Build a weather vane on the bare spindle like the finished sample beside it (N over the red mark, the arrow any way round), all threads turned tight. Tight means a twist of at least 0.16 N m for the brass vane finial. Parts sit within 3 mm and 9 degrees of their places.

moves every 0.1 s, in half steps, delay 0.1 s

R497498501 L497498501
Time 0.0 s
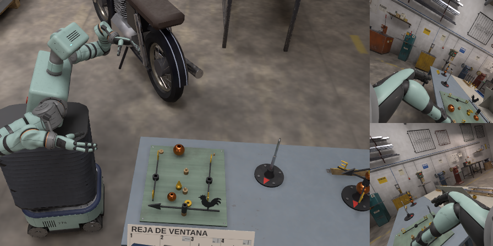C543 R418760500575534556563488423080t513490603i518589604m503590605e305783500 L439760650526530408404502473080t513510603i518411604m503411605e390803730

hold
Ri501500500
R498496499m501500500 L498496499
Ri502500500m502500500
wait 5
R496494500 L496494500e494492504
R494486500e494480500 L496484500e476468516
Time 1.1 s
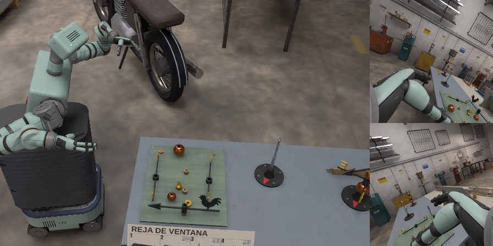C543 R418759500575534556563488423080t513490603i520589604m505590605e305783500 L440759650526530408404502473080t513510603i518411604m503411605e390803730

R494474500501500498500e487460499 L494474500501500498500e463448521
R492466499e487446495 L491464501e460440518
R494458500e487436490 L494456500e462434512
R496452500e488426486 L497450501e463428510
R498446499e488422486 L497446501500500500500e466422509
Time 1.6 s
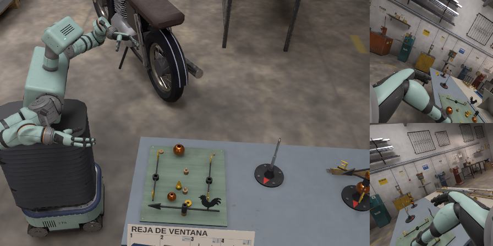C543 R417752500576533556563488423080t513490603i520589604m505590605e302772499 L438751650527530408404503473080t513510603i518411604m503411605e382788734

R498452499e493434486 L497452501e474434504
R498462499e493450486 L500462500e480452500
R497462501e496456483 L500462500e481454499
R497458501e497456481 L497458501e478448500
R498456499e499456482 L497456501e480446500
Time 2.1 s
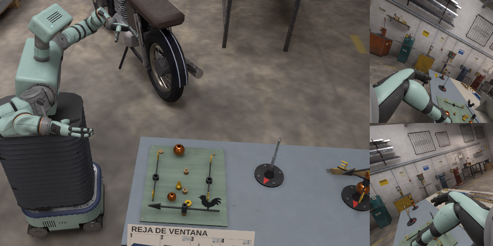C543 R417739500576533557563488423080t513490603i520589604m505590605e300756495 L438739650527530408404503473080t513510603i518411604m503411605e374771735

R498460499e501460483 L497460501e486452498
R498462499e500464485 L500462500e486456498
R499458502e500460485 L500460500e486452498
R497458501e500460485 L497460501e486452498
R498462499e500464485 L497462501e486456498
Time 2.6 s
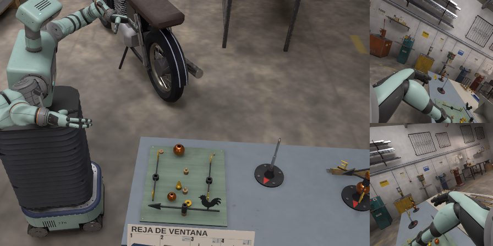C543 R417728500576533557563488423080t513490603i520589604m505590605e300744490 L439728650527530408404503473080t513510603i518411604m503411605e370757735

R498460499e502462486 L497458501e488452497
R497458501e501458487 L498458499e488450497
R499456502e501458487 L500458500e488450497
R499456502e504458486 L499456502e488450497
R500456500e501456487 L499456502e490448498
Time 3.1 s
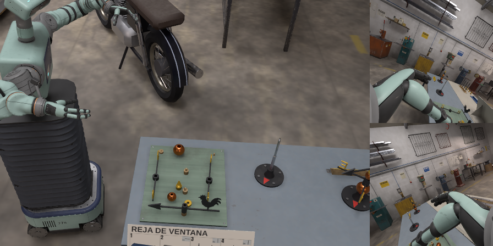C543 R417717500576533557563488423080t513490603i520589604m505590605e301733486 L439717650527530408404503473080t513510603i518411604m503411605e367743735

R500456500e502456490 L500458500e490450498
R500458500e502460490 L500460500e490450498
R500456500e502460490 L499456502e489448500
R499458502e504460491 L501460503499500502500e491450501
R499466502e503466493 L501466503e492456499
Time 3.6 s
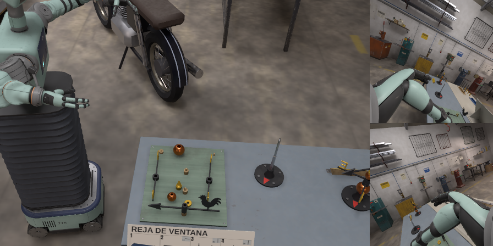C543 R418706500576533557563488423080t513490603i520589604m505590605e301721483 L439706650527530408404503473080t513510603i518411604m503411605e364729734

R499474502e503474493 L499476502e489462500
R500484500499500502500e502486494 L500486500e494472500
hold
hold
hold
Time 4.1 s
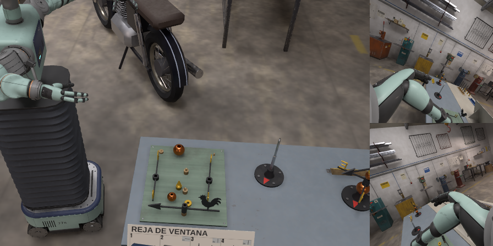C543 R418701500575534556563488423080t513490603i520589604m505590605e302716482 L439701650526530408404502473080t513510603i518411604m503411605e362721734

hold
hold
hold
B504503497
R499496502 B511508492
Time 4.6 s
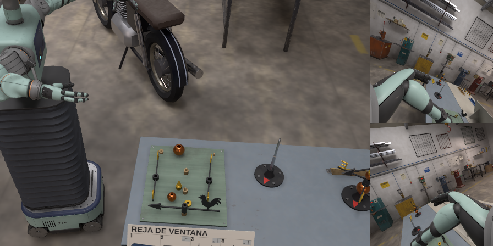C543 R418701499575534556563488423080t513490603i520589604m505590605e302716482 L439701650526530408404502473080t513510603i518411604m503411605e362721734

B518513487
B525518483
B531523479
B536527475
B541529471
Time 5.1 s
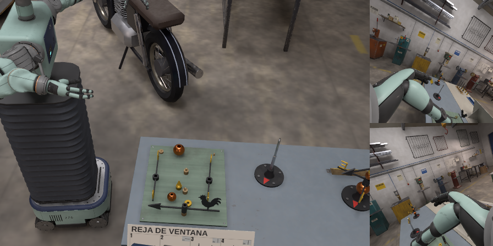C543 R423701506579534551558488419080t513490603i520589604m505590605e306716493 L454701654520530407402502479080t513510603i518411604m503411605e379721742

B546532468
B550535466
B553537464
B555539462
B556539462
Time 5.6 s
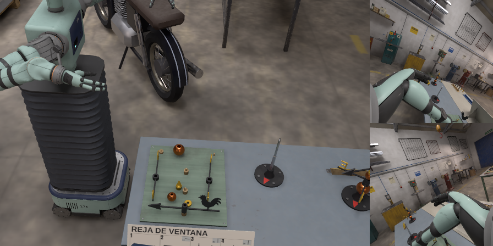C543 R433701516585533541547488412080t513490603i520589604m505590605e316716518 L484701659508530405400502492080t513510603i518411604m503411605e420721756

L503498503 B556539462
B555539462
B554538462
B552536464
B548534467
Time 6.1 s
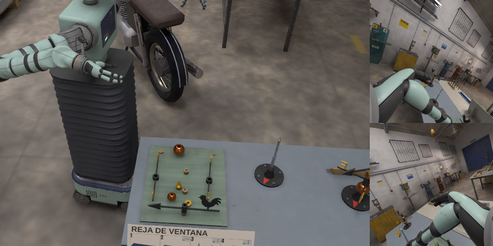C543 R448701528590534528533488406080t513490603i520589604m505590605e331716547 L519701662494530405400502507080t513510603i518411604m503411605e470721766

B544531470
B539528473
B534525476
B528520480
B522516485
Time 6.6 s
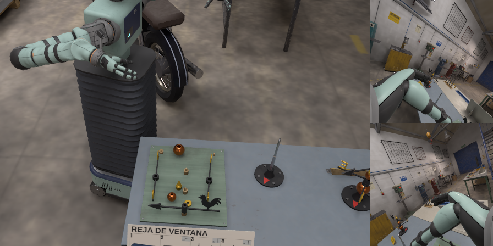C543 R460701534592534518523488403080t513490603i520589604m505590605e346716566 L545701660484530406402502518080t513510603i518411604m503411605e508721769

B515511490
B508506494
B504503497
B507503495
B515507488
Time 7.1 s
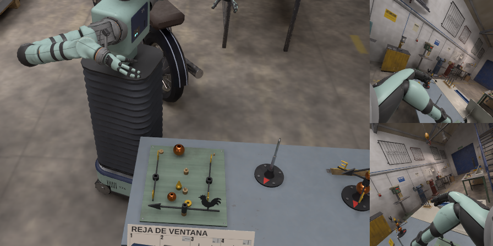C543 R463701535593534515520488403080t513490603i520589604m505590605e351716573 L551701658481530407402502521080t513510603i518411604m503411605e521721769

B524512481
B532515475
B540519469
B546522464
B551524460
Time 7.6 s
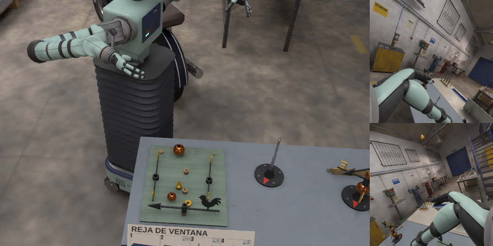C543 R469701535594534506511488401080t513490603i520589604m505590605e361716580 L569701649472530409405502530080t513510603i518411604m503411605e545721763

B555525456
B559526454
B560527453
B561528452
B560528453
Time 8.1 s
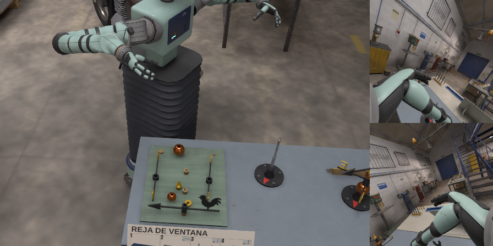C543 R480701532594534490493488401080t513490603i520589604m505590605e381716596 L598701628457530415411502546080t513510603i518411604m503411605e594721745

B557526455
B554525458
B549523462
B543520466
B536517472
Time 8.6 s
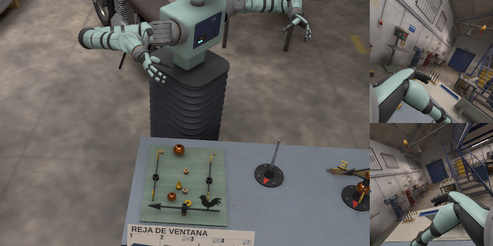C543 R492701528591534475477488403080t513490603i520589604m505590605e404716608 L624701603443530423420502560080t513510603i518411604m503411605e639721718

B528513478
B520509484
B511506491
hold
hold
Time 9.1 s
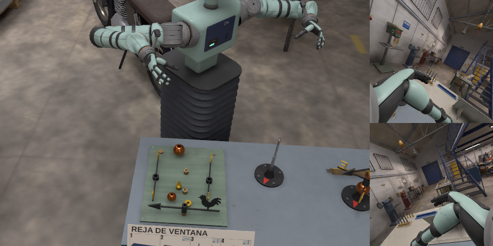C543 R495701526589534469471488405080t513490603i520589604m505590605e415716613 L632701592439530427424502565080t513510603i518411604m503411605e658721704

hold
hold
hold
hold
hold
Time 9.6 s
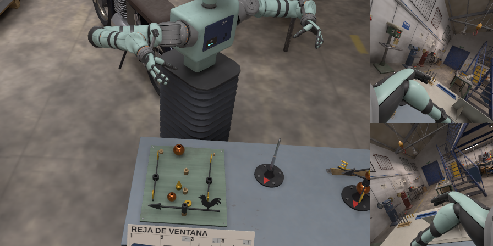C543 R494701526589534469471488405080t513490603i520589604m505590605e415716612 L631701593439530427424502565080t513510603i518411604m503411605e658721704

hold
hold
hold
R498508514500494504500i500497501e501516509
R497524527502488510500t500507502i500494502m500496501e501538518
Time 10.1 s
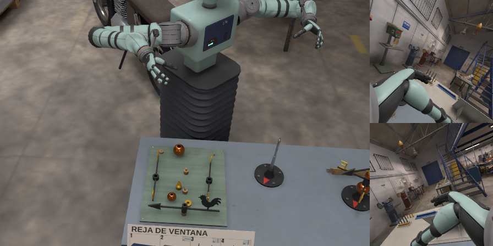C543 R494701527589534470472488405080t513490603i520589604m505590605e415716612 L631701593439530427424502565080t513510603i518411604m503411605e658721704

R497546533505480513500t500502501i500498501m500498500e506566516
R497566533506474518500t500506502i500496501m500496500e514590508
R495580526502474520500t500499500i500501500m500499500e525600502
R498590521502472520500e525578508
R500594515504472521500e516548513
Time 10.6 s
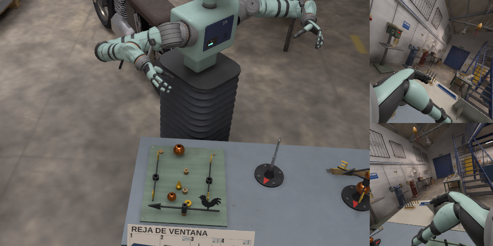C543 R493719535587548489494488401079t513494605i520584606m505586606e418736615 L631701593439530427424502565080t513510603i518411604m503411605e658721704

R499594513502474520500e514536513
R499592513502474520500e513530510
R499592513502476520500e514528508
R499594513500476520500e515528506
R499594513500476520500e516526504
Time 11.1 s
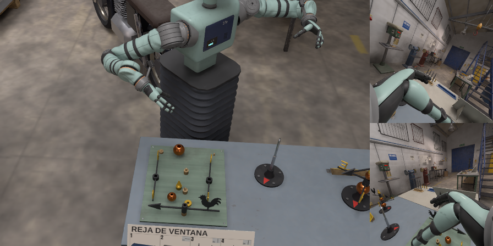C543 R493747540577563510520491402080t513492604i520586605m505586606e424749619 L631701593439530427424502565080t513510603i518411604m503411605e658721704

R499594513499476519500e516526503
R499594513496476520500e516526503
R500594515496476520500e517528501
R500592515497476518500e520528500
R499594513495476517500e514518497
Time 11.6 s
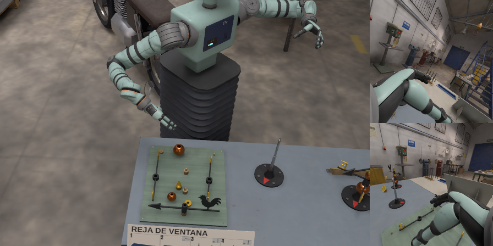C543 R493775544561575525544494410080t513492604i520586605m505586606e429757620 L631701593439530427424502565080t513510603i518411604m503411605e658721704

R499592513492478518500
R500592515493478517500
R502592516495478517500
R506588516495478517500
R508578517494482515500e529530499
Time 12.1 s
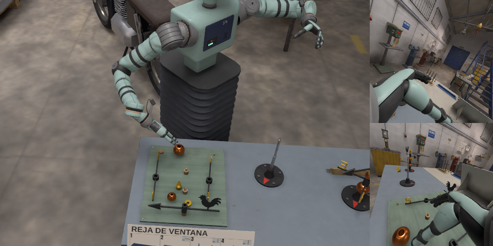C543 R493803548542585532563498423080t513492604i520586605m505586606e434764620 L631701593439530427424502565080t513510603i518411604m503411605e658721704

R507556514496488509500e524526504
R507532509498492506500
R504516506
R501504503
R501500503
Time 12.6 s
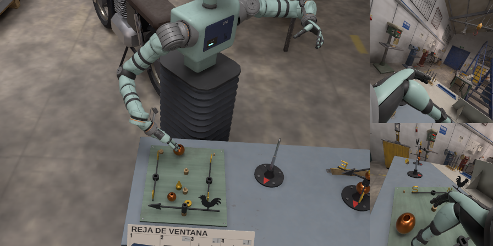C543 R494815551534588533570500429080t513492604i520586605m505586606e440770620 L631701593439530427424502565080t513510603i518411604m503411605e658721704

hold
hold
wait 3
R497494501
hold
hold
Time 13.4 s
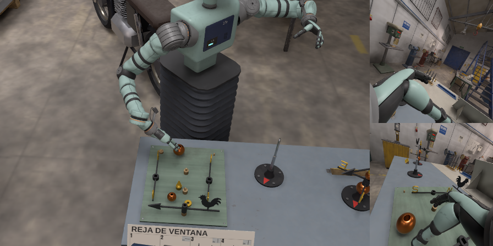C543 R494815551534588533570500429080t513492604i520586605m505586606e440770620 L631701593439530427424502565080t513510603i518411604m503411605e658721704

hold
R508510508t500504501i500496500m500496500
R515522515
R521536522t500505500
R526546526499500502500i500497500m500496500
R528548527t500503500
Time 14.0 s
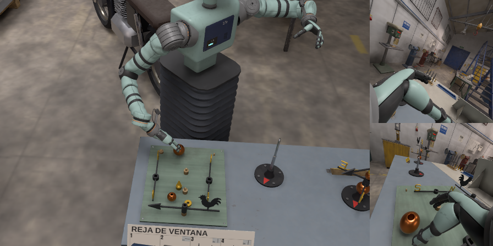C543 R497820554534588533570500429073t513497605i520582606m505583606e443772623 L631701593439530427424502565080t513510603i518411604m503411605e658721704

R525546524i500499500m500499499e535522521
R518538519t500508501i500496500m500496500e532518518
R513530514t500503500i500497500
R509522510t500502500i500499500m500498500
R504514506t500497499i500499500m500499500
